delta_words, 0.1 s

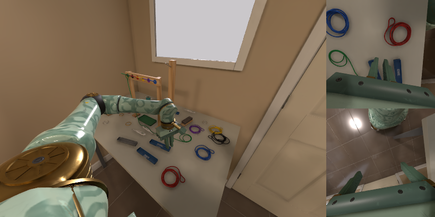R 355 415 0, 0 100 0, -67 0 74, 110. L 32 442 389, 8 99 -8, -85 3 -52, 14. Base. Head 48 30. Camera 543, 0 50 87, 100 0 0

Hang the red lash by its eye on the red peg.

R right 0 tipaway 0 L right 29 down 28 near 34 tipaway 3 cw 12 tipleft 3 B500500500
